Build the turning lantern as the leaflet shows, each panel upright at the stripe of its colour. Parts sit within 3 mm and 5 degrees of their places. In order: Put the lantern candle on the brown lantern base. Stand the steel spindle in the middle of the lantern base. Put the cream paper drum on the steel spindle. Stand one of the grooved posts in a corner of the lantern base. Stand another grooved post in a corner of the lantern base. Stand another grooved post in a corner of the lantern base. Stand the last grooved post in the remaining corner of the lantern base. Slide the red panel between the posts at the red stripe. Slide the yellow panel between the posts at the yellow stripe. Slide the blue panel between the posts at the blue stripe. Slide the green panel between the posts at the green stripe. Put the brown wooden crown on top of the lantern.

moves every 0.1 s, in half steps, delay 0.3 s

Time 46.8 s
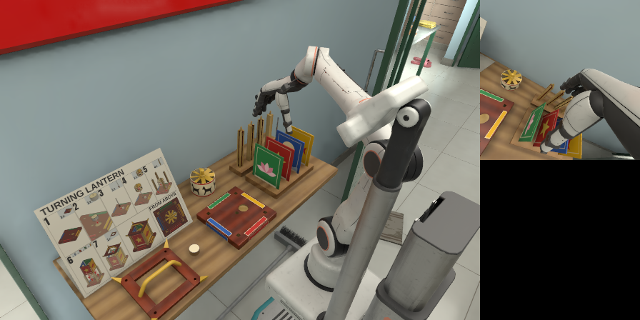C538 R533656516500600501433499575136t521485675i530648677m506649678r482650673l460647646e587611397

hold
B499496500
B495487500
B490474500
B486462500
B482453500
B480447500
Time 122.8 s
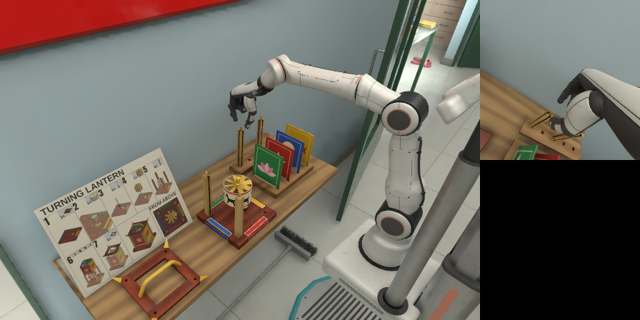C538 R505671539495600504427494568024t521535677i522599678m509562605r486557594l469556584e616611452

R501528496501500503500
R503540499t500505500i500495500
R503542499t500504500i500495500
R503538499t500504500i500495500
R503526499t500504500i500495500
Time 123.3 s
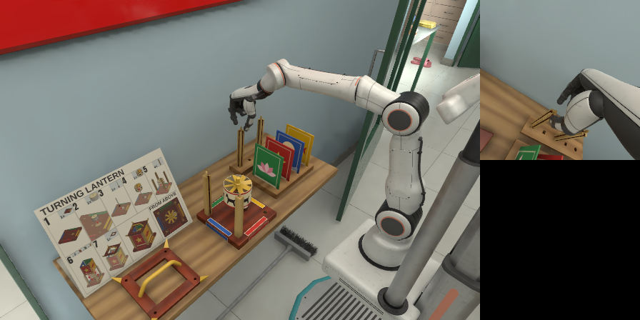C538 R505677538494600505427493568017t521540677i522594678m509562605r486557594l469556584e616611451

R503510499t500504500i500494500
R503502499t500504500i500495500
Rt500504500i501494500
Rt500504500i501494500
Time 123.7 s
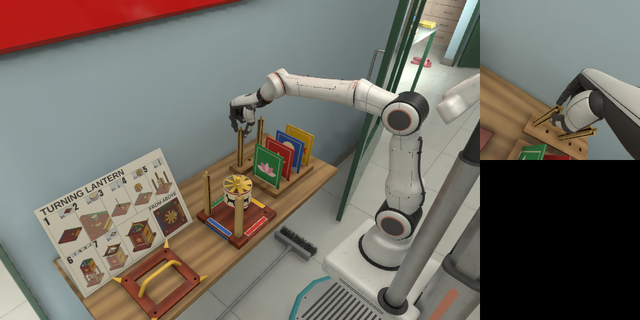C538 R505682538494600505427493568009t522544677i522588678m509562605r486557594l469556584e616611451

Rt500502499i500497499
Rt501508497i501492497m500500498r500501497l501500498
Rt501513496i502488495m500499495r500500496l501501496
Rt501515495i502486495r500500496
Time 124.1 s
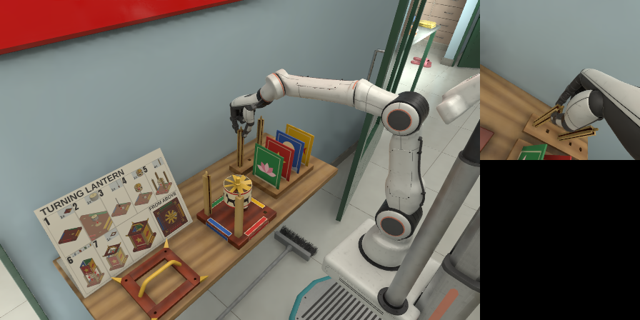C538 R505682538494600505427493568006t522546677i522584679m509562605r486557594l469556584e616611451

R503492499t501515496m500500495r500500496l501501496
R503486499m500500495r500500496l501501497
R502478501r500501496l501501497
R502472501m500500496r500501496l500501497
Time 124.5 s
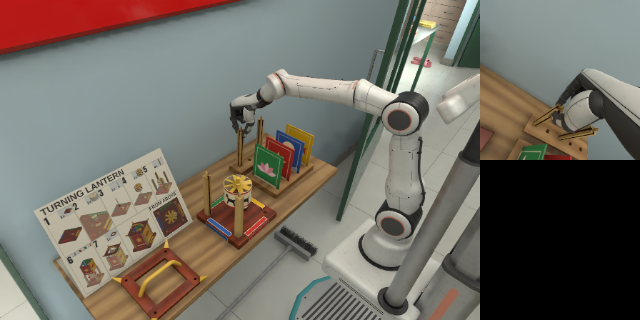C538 R505682538494600505427493568004t521547676i522583678m509562599r486557588l470557579e616611451

R503470499m500500496r500501496l500501497
R503470499
R503476499m500500496r499501496l500501497
R503484499
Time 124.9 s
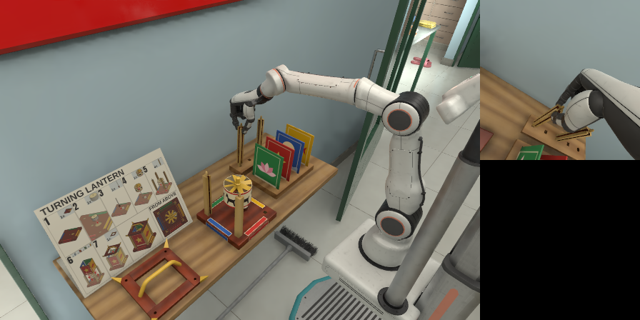C538 R505677538494600505427493568004t521547676i522583678m509562595r486558584l470558576e616611451

Rm500501497r499502498l500501498
hold
Rm500501498r500502499l500500499
hold
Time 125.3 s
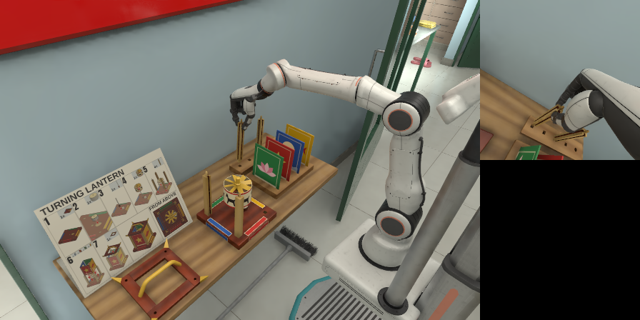C538 R505674538494600505427493568004t521547676i522583678m509563591r486559581l469559573e616611451

R503496497
R502490484
R497482465
R494484439
R492488414499498497500
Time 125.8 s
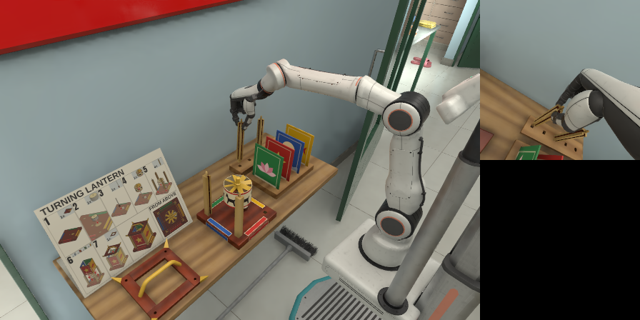C538 R505673537494600505427493568004t521547676i522583678m510564589r486561580l469559572e617611450

R491492404
R492492402498496499500
R493496400498496499500
R495498405
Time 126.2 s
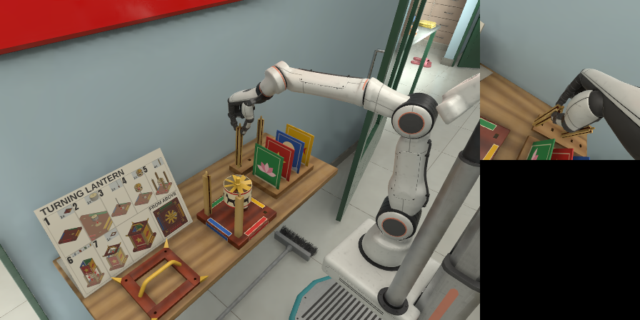C538 R503671520495600505427493568004t521547676i522583678m510564589r486561580l469559572e622610444

R496508420499498497500
R498516438
R499524461496498499500
R502524484
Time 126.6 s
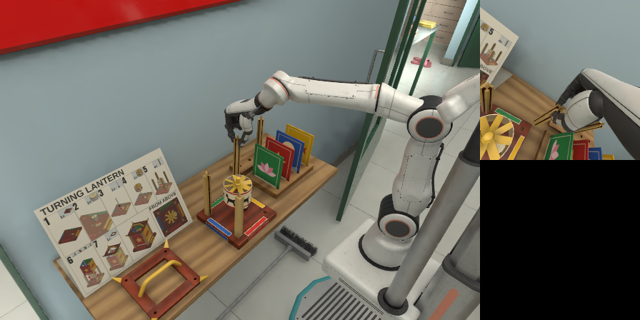C538 R501672498496600505426494567004t521547676i522583678m510564589r486561580l469559572e628609440

R501516496
hold
hold
hold
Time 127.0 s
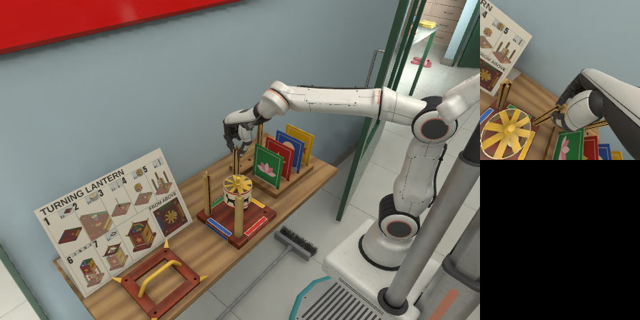C538 R501676494496600503425495566004t521547676i522583678m510564589r486561580l469559572e628609439

hold
hold
R503498503
hold
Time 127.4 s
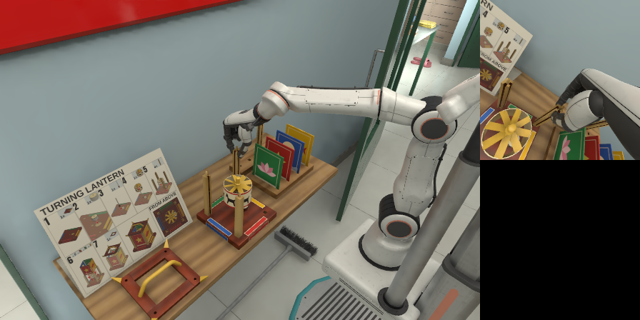C538 R501676494496600503425495566004t521547676i522583678m510564589r486561580l469559572e628609439

Rt503515496i502488496
hold
hold
R502504501502498501500
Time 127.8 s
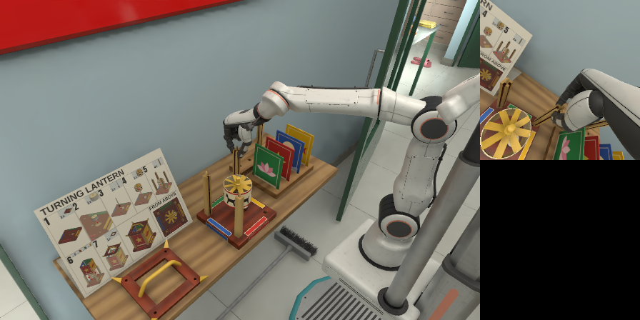C538 R501676495496600503425495566004t522547676i522583678m510564589r486561580l469559572e628609439

R503512499
R503516499
R502516501499500502500
R502516501
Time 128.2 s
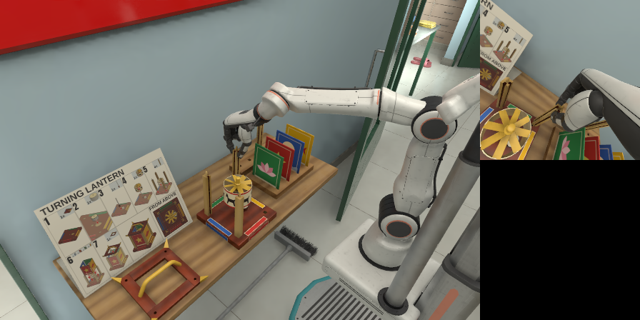C538 R501678495496600504425495565004t523548676i522583678m510564589r486561580l469559572e628609439

R502516501
R502514501
R504512501
R504506499
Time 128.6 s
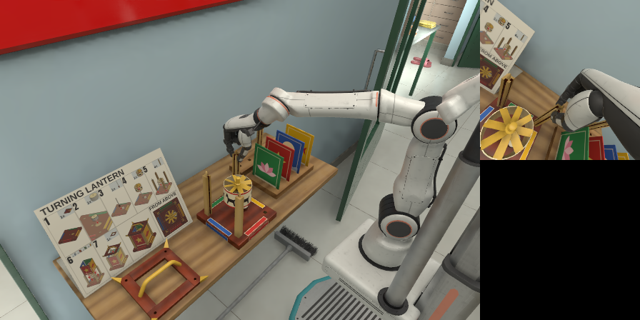C538 R501681495495600504425494565004t523548676i522584678m510564589r486561580l469559572e628609439

hold
hold
Rt501514496i502487496
Rt500511497i501490497
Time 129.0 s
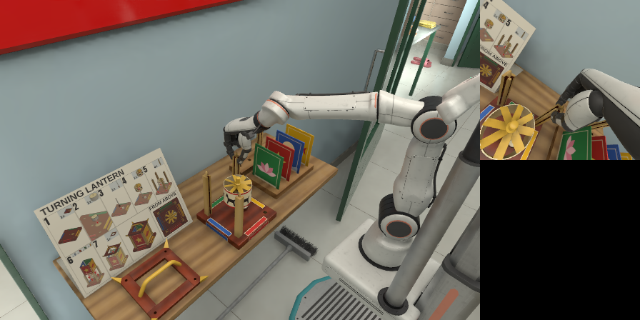C538 R501683495495600504425494565004t523548676i522584678m510564589r486561580l469559572e628609439

Rt500504499i500497499
Rt500499500i500501500
Rt501499500i500501500
Rt501498500i500501500
Rt501498500i500502500
Rt500494500i499506500m500499503r500499502l500499502
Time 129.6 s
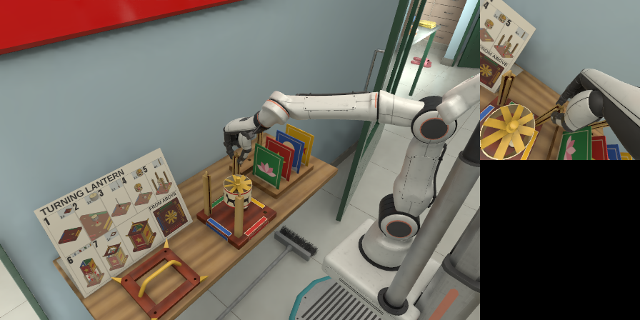C538 R501683495495600504425494565007t522546676i522585678m510564589r486561580l469559572e628609439

Rt499489500i499512500r500498506
Rt499491500m499499510r500498505l501497507
Rm499499506r500498509l501499504
Rm500497507l501498507
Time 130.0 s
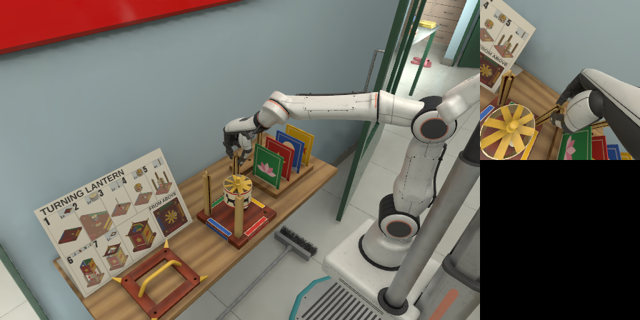C538 R501683495495600504425494565016t522540677i522592678m510563591r486559582l468559574e628609439

Rm500498506r500499506l501499506
R502494501
R502476501r500500502
R501454503m500501502l500500501
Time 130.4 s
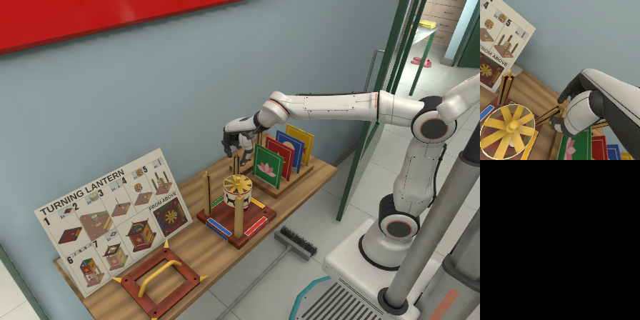C538 R501683495495600504425494565023t522535676i521599678m509559600r486557591l469556582e628609439

R506438513r500500501
R512436527m500501502
R525446555m500502502
R535464582500502500500
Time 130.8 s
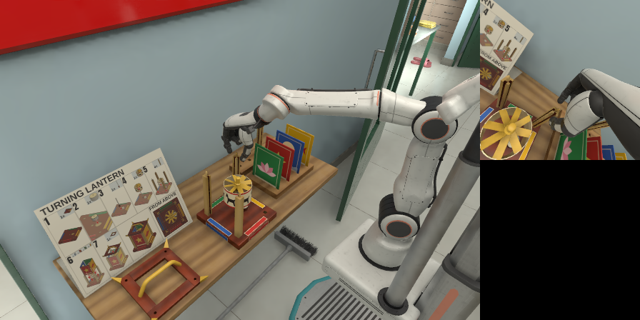C538 R501675496495600504425494565023t522535676i521599678m509560603r486557593l469556584e629609439

R540476599
R541482601500502500500
R540486603
R540488603502504501500
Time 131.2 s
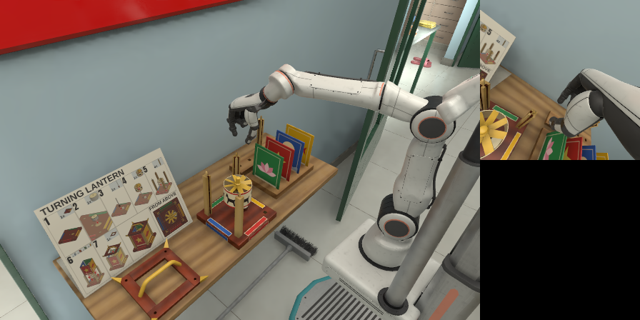C538 R507666512495600503425494566024t522535676i521599678m509562605r486557593l469556584e628609440

R540492603
R543494602
R543500600502502501500
R542504597502504501500
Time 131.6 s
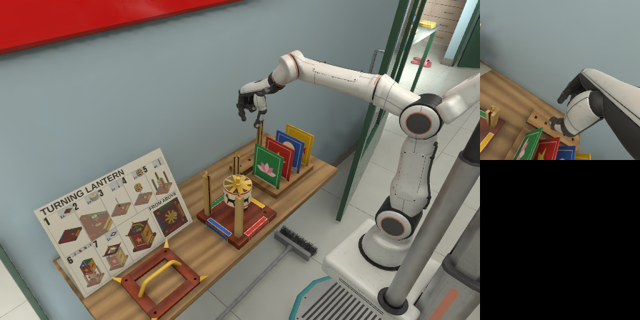C538 R517664538495600503426494567024t522535676i521599678m509562605r486557593l469556584e624609446

R537514583
R530522566
R520528539
R509528512
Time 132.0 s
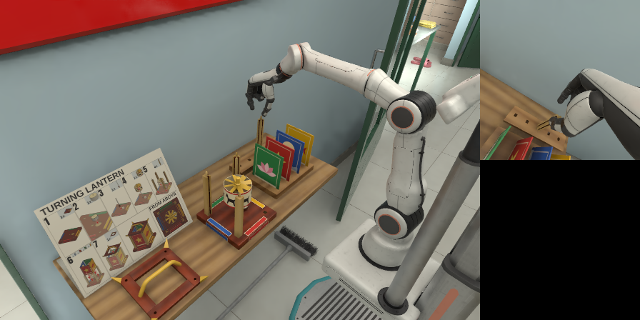C538 R524665556495600503427494568024t522535676i521599678m509562605r486557593l469556584e620611454

R504518499
R501504498
hold
hold
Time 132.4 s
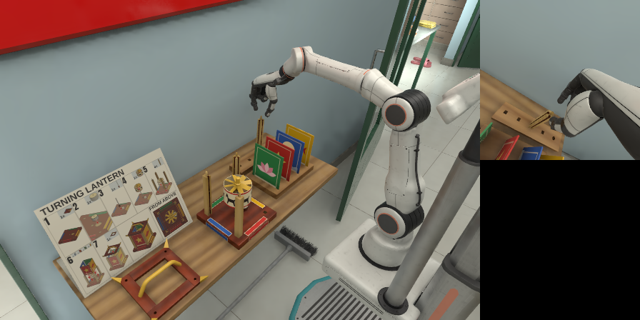C538 R527671561495600504427494568024t522535676i521599678m509562605r486557594l469556584e619612457

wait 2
R503498497
R501498496
R501498496
hold
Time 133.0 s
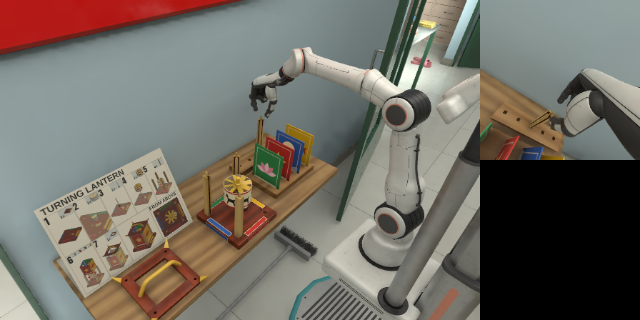C538 R527671561495600504427494568024t522535676i521599678m509562605r486557594l469556584e619612457

hold
hold
R503510499t500504500i500495500
R502526501
R502540501t500504500i500494500
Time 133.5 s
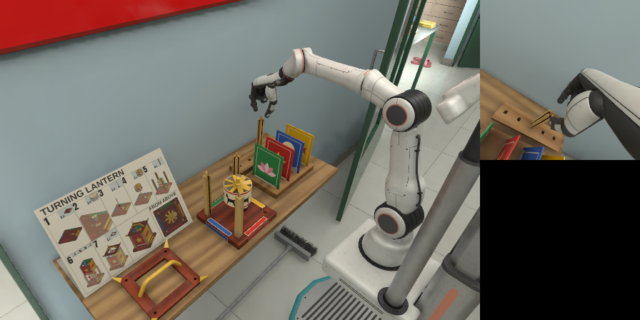C538 R527671561495600504427494568024t522535676i521599678m509562605r486557594l469556584e619612456

R503544499t499504500i500494500
R503536499502502501500i500494500
R503524499t499504500i500494500
R503510499t500504500i500494500
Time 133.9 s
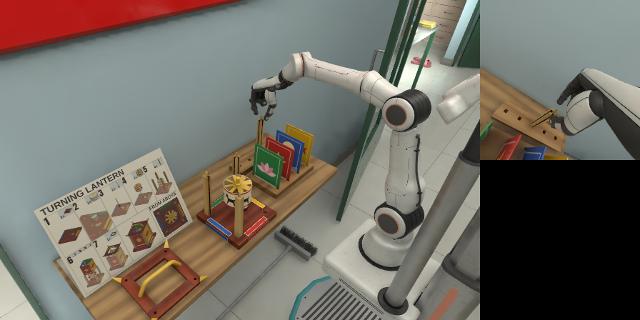C538 R527679561495600504427494568016t522540676i522592678m509562605r486557594l469556584e619612457

Rt500504500i500494500
Rt500504500i501494500
Rt500504500i501494500
Rt501503499i501496498l501500500
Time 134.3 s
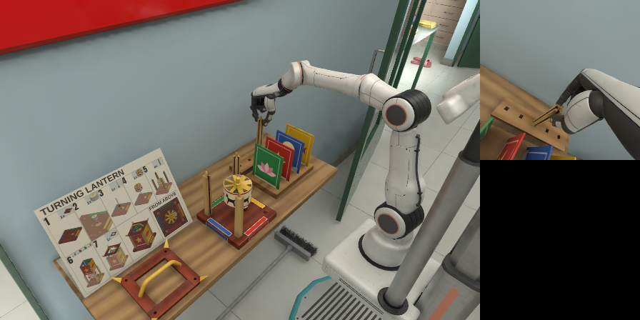C538 R527682561495600505428493569008t521544676i522586679m509562605r486557594l469556584e619612457

Rt501508497i501491496m500500497r500501497l501500498
Rt501514496i502486495m500499495r500500496l501501496
Rt501515496m500500495r500500496
R503492499m500500495r500500496l501501496
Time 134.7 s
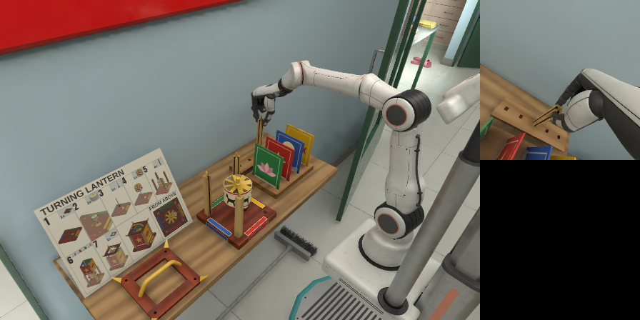C538 R527682561495600505428493569006t521545677i523582678m509562605r486557593l470556584e619612457

R501486498t502514496i502486495m500500495r500500496l501501497
R501478498m500500496r500501496l501501497
R503474499m500500496r500501496l500501497
R503470499m500500496r499501496l500501497
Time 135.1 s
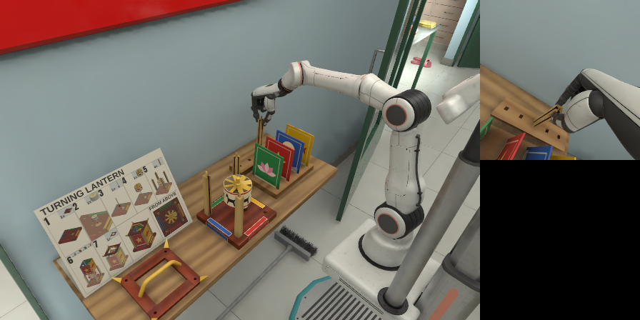C538 R527682561495600505428493569004t521546676i523582678m509562599r486557588l470557579e619612456

R503470499
R503474499m500500496r499501497l500501497
R503484499
Rm500501497r500502498l500501498
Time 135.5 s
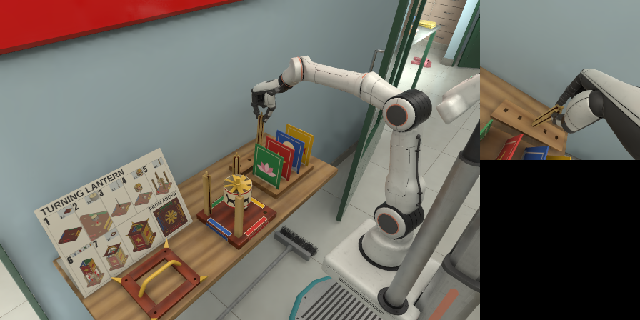C538 R527675561495600505428493569004t521546676i523581678m509562593r486558583l470558575e619612456

hold
Rm500501498r500502499
hold
R501494498
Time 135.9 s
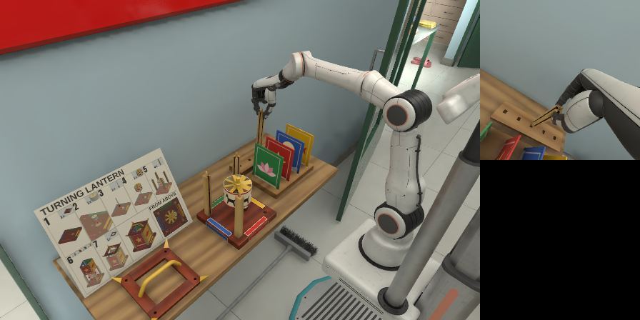C538 R527674561495600505428493569005t521546676i523581678m510564589r486560580l469560572e619612456

R499474496500506500500
R496452492500512500500
R486432480500522500500
R474422465500530500500
R465424450500536500500
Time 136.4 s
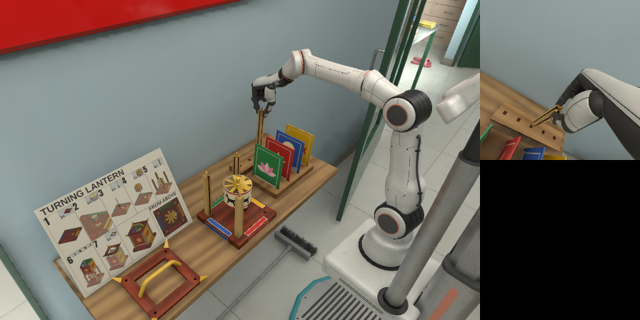C538 R526669560495600505431493572005t521546676i523581678m510564589r486561580l469560572e619612455

R460436439500536500500
R455446429501536498500
R455456423499536497500
R457468417499538497500
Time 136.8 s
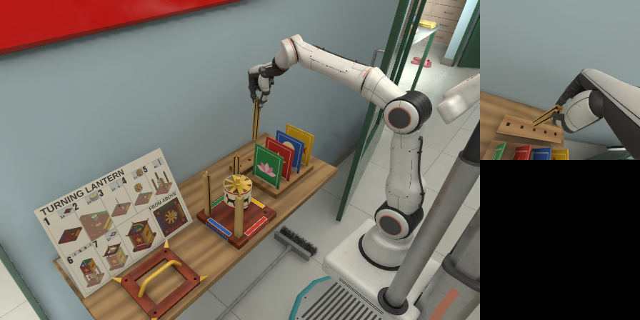C538 R519653551495600506451493587005t521546676i523581678m510564589r486561580l469560572e617611452

R463478411499538497500
R477490407499536497500
R494500407499536497500
R514512412498536499500
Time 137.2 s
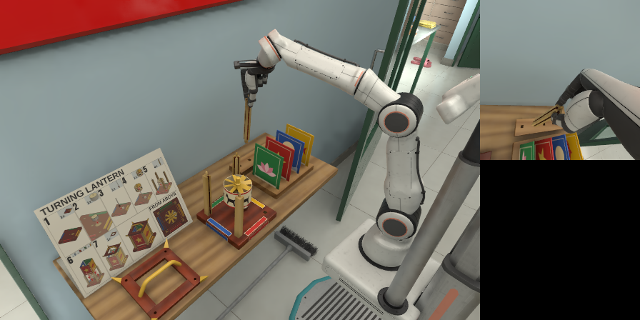C538 R510646533497600506478493597005t521546676i523581678m510564589r486561580l469560572e611612450

R529522413498536499500
R540532416497538497500t503515496i502487496r500501499
R544538422497538497500
R544542422497536497500
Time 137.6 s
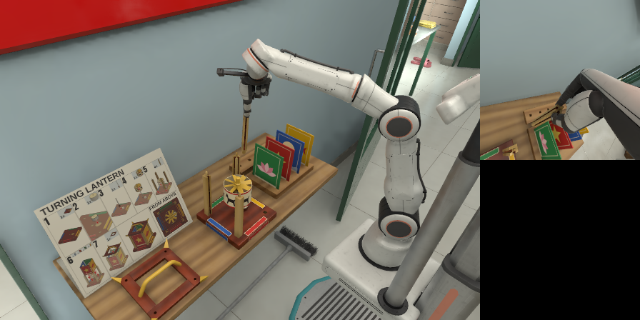C538 R511648514498600507506493600005t521546676i523581678m510564589r486561580l469560572e611612444

R544544422495536496500
R539544420495538496500
R535548419495538496500
R531548418497536497500
